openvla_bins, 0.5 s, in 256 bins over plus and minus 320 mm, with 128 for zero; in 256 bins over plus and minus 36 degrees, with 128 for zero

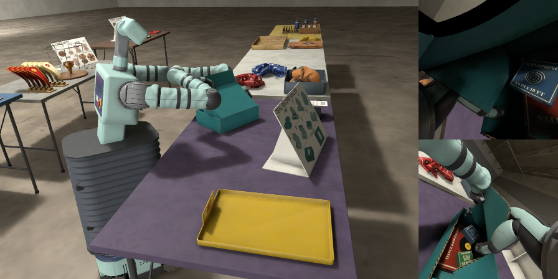R -15 -250 1750, 43 72 55, 80 -58 15, 51, tips 11 12 105, 21 79 104, 3 74 105. L 191 -215 1907, 7 95 32, -97 -1 22, 48, tips 13 -4 104, 19 -55 104, 4 -74 105. Base. Camera 698, -6 -90 -43

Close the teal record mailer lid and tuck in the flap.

132 127 117 128 128 128 117 129 125 128 128 126 128 128 128 128 129 119 126 128 128 128 143 127 127 128 128 121 129 128 128 128 128 128 128
